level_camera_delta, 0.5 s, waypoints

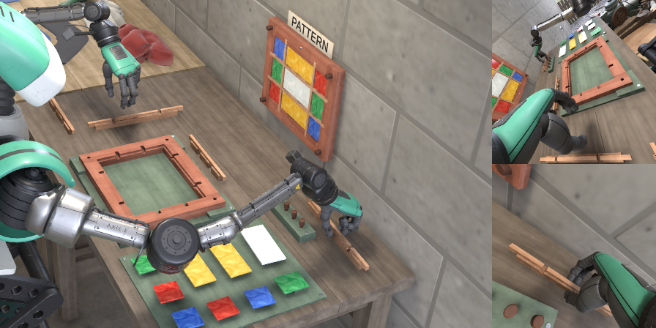R 285 1146 1420, 0 100 0, 91 0 42, 16, tips 15 30 124, 24 62 125, 6 62 125, -10 40 66, -21 39 60. L -256 1044 1785, 0 100 0, -70 0 72, 49, tips 15 -15 125, 24 -78 125, 7 -79 125, -10 -40 66, -21 -39 59. Base. Camera 1159, 4 57 82, 100 -7 0

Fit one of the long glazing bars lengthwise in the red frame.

R498492500500500500484t501511497i499494499m500494498r500500498l500500498 L500500500500500500501t500500500i500501500m500500500r500500500l500500499
